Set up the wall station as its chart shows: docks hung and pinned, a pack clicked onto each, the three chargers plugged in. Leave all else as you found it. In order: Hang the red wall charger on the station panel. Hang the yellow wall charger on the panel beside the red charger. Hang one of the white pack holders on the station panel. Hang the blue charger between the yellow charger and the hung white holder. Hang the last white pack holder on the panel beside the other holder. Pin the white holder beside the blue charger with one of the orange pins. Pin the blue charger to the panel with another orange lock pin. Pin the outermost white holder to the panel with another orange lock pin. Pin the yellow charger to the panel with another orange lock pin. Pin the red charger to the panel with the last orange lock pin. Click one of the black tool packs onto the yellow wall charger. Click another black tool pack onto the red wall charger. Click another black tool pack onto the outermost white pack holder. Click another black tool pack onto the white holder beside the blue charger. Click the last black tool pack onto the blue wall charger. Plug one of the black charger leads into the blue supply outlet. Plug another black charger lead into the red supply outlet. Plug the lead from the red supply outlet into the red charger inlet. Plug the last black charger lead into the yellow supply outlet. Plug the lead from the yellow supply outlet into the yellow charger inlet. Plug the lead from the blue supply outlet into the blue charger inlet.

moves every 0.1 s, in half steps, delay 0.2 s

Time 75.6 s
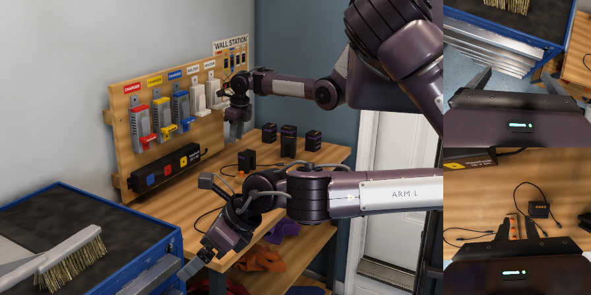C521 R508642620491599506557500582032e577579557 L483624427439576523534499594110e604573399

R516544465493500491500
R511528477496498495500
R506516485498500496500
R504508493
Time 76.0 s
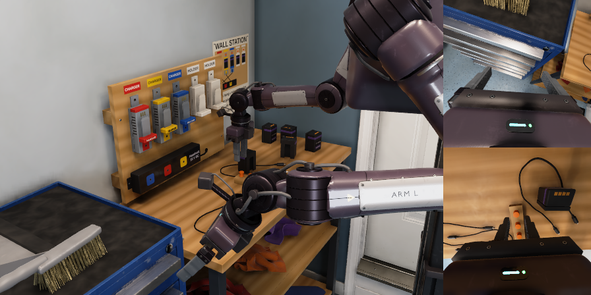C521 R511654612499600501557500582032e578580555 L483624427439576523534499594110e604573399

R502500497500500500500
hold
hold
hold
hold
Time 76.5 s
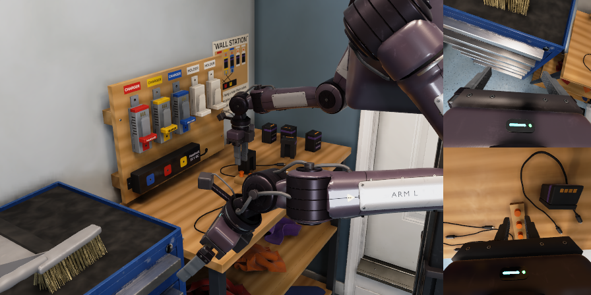C521 R512656610500600500557500582032e578581555 L483624427439576523534499594110e604573399

R500498500
hold
hold
R503498499
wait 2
R501512498
R503526499
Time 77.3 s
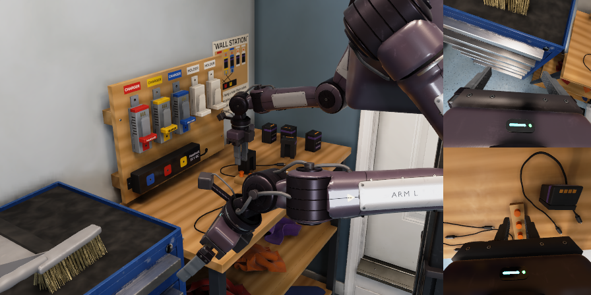C521 R512656611500600500557500582032e578580555 L483624427439576523534499594110e604573399

R503540499
R501546498
R501540498
R501524498
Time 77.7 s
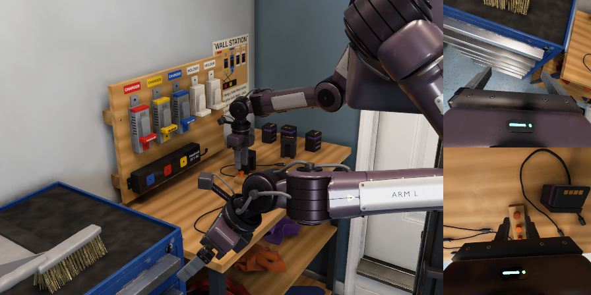C521 R512662611500600500557500582032e577579557 L483624427439576523534499594110e604573399

R503510499
hold
hold
R502498497500500500468
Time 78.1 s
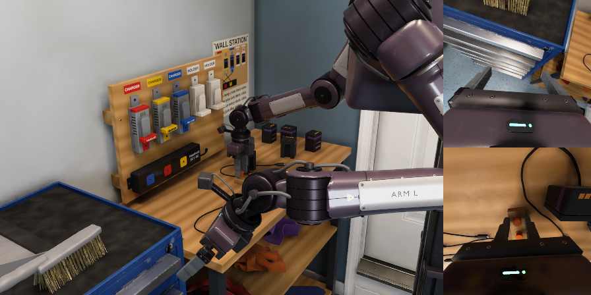C521 R512669611500600500557500582032e575578559 L483624427439576523534499594110e604573399

hold
hold
hold
hold
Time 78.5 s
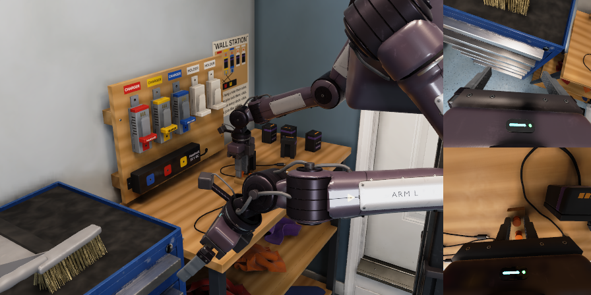C521 R512669611500600500557500582021e575578559 L483624427439576523534499594110e604573399

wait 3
R501492498
R501486498
R501480498
R501470498
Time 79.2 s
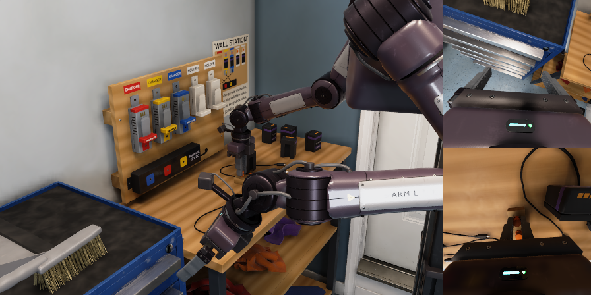C521 R512668611500600500557500582016e576578559 L483624427439576523534499594110e604573399

R501454498
R499442502502500504500
R490434506508500514500
R480428514513500521500
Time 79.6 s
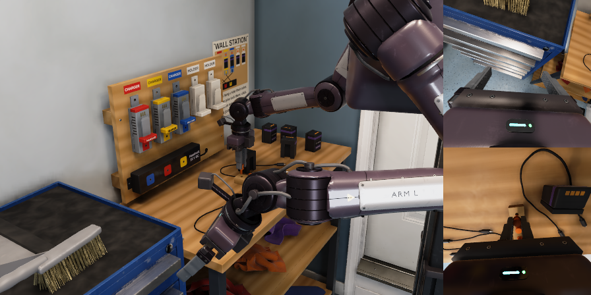C521 R512660611499600501557500582016e577579557 L483624427439576523534499594110e604573399

R476428521517500526500
R473428522522500529500
R472428523523500532500
R471426522521500531500
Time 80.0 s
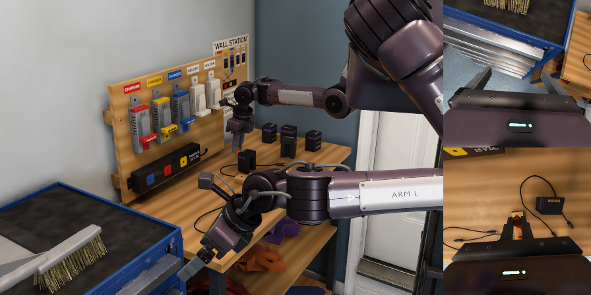C521 R507645615483598512557500582016e583583552 L483624427439576523534499594110e604573399

R471426522521500531500
R471426522521500531500
R472426523523500532500
R473426522523500532500
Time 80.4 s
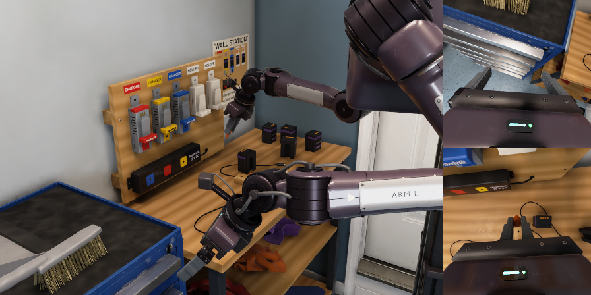C521 R500628620461588527557500582016e589586549 L483624427439576523534499594110e604573399

R473424522521498531500
R473422522521498531500
R475422523523500532500
R474422520523500532500
